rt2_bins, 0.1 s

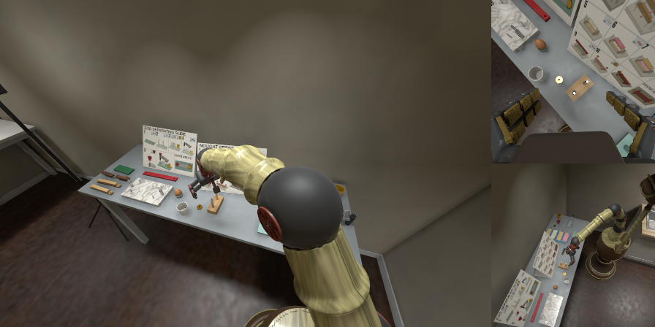R 532 495 200, 24 24 -94, 70 -71 0, 132. Camera 58 214 841, 73 14 -67, 20 -98 0

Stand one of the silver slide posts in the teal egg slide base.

0 128 128 124 128 128 128 0
